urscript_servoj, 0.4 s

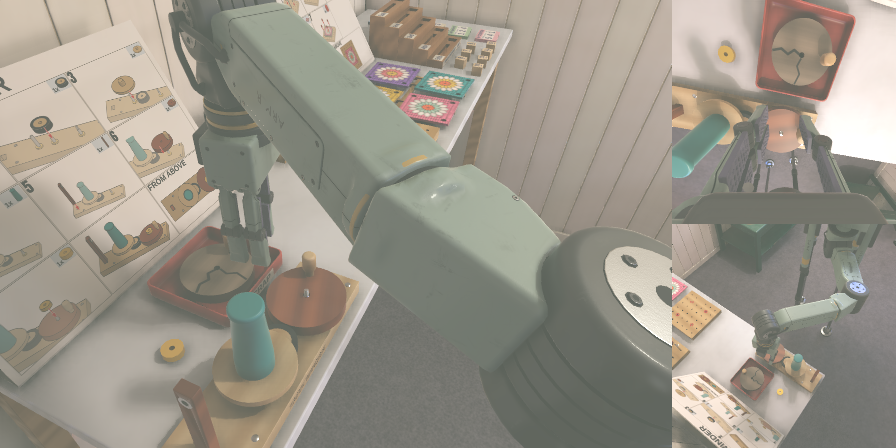R joints -19 102 82 70 81 102 137, 807 -177 121, -1 0 -100, -17 -99 0, 38. Torso joints 572. Camera 693 228 485, 4 -76 -64, -100 -6 1
servoj([-0.3360, 1.7809, 1.4302, 1.2278, 1.4091, 1.7745, 2.3840])
rq_move(174)
set_torso([0.572])

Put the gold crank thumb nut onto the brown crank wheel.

servoj([-0.2641, 1.7759, 1.5043, 0.8596, 1.4547, 1.7518, 2.0740])
